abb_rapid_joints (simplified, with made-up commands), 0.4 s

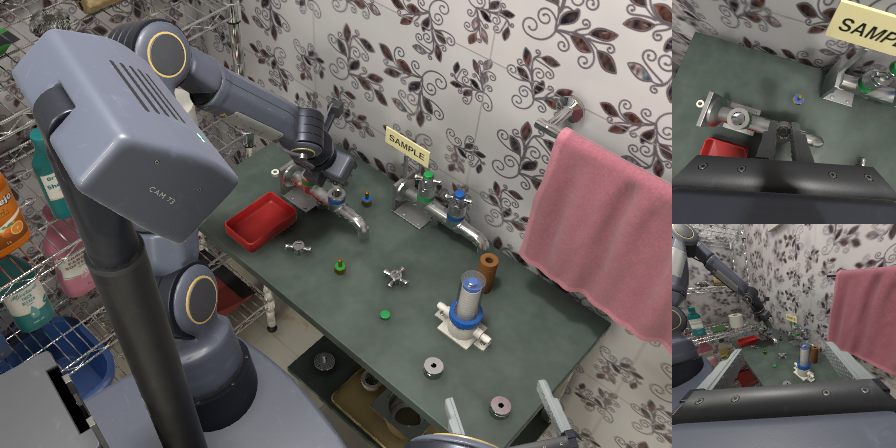R joints 49 4 -2 133 60 88 26, 310 -209 293, 45 89 -7, 89 -44 5, 110. L joints 31 22 17 114 107 -26 63, 486 366 123, 43 17 -88, 36 -93 -1, 16. Torso joints 499. Base. Camera -113 -440 1123, 39 53 -75, 80 -60 0
T_ROB_R: MoveAbsJ [48.9,3.8,-1.7,133.5,59.7,87.8,26.4], v10, fine, tool0;
T_ROB_R: g_MoveTo 110.0;
T_ROB_L: MoveAbsJ [30.8,22.4,16.5,114.0,106.5,-25.6,62.5], v10, fine, tool0;
T_ROB_L: g_MoveTo 16.5;
Set_torso [498.8];
Set_base [0.0,0.0,0.0];

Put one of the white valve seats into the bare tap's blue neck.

T_ROB_L: MoveAbsJ [30.6,23.0,16.1,114.2,105.5,-25.2,63.5], v10, fine, tool0;
T_ROB_L: g_MoveTo 14.7;
Set_base [-0.1,0.1,0.0];
